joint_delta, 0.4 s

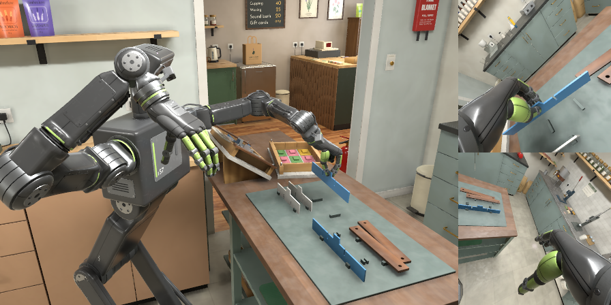R joints 141 69 -88 114 -79 102 -133, 360 -299 396, 0 1 -100, 100 0 0, 96, tips 15 -12 123, 21 106 124, 4 106 125, -13 107 122, -28 104 102. L joints 99 53 -97 98 57 -83 81, 566 319 144, 0 3 -100, -83 -55 -2, 0, tips 15 -40 124, 24 -54 125, 6 -53 126, -10 -42 56, -22 -42 51. Torso joints 452. Base. Camera 724 -896 687, -39 85 -36, 91 40 -3

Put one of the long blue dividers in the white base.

R500500500500499500500500t500500500 L496663516554498555376500t502478491i498510496m500511494r500501501l500500500 B500500500
